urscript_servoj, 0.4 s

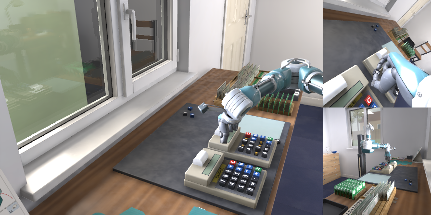R joints 88 54 -95 123 58 -111 131, 468 -230 857, 1 0 -100, 42 -91 1, 7, tips 18 31 107, 18 61 109, 6 45 63, -10 43 56, -22 41 51. Torso joints 590. Base. Camera 224 684 1413, 43 -80 -42, -88 -47 -1
servoj([1.5394, 0.9433, -1.6624, 2.1480, 1.0047, -1.9326, 2.2840])
rq_move(236)
set_thumb([0.018, 0.031, 0.107])
set_index([0.018, 0.061, 0.109])
set_middle([0.006, 0.045, 0.063])
set_ring([-0.010, 0.043, 0.056])
set_little([-0.022, 0.041, 0.051])
set_torso([0.590])
set_base([0.000, 0.000, 0.0000])

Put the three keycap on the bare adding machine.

servoj([1.5770, 1.2070, -1.7839, 2.2943, 1.0587, -1.9468, 2.4910])
rq_move(255)
set_thumb([0.018, 0.036, 0.104])
set_index([0.019, 0.053, 0.105])
set_ring([-0.011, 0.043, 0.055])
set_little([-0.021, 0.041, 0.051])
set_torso([0.591])
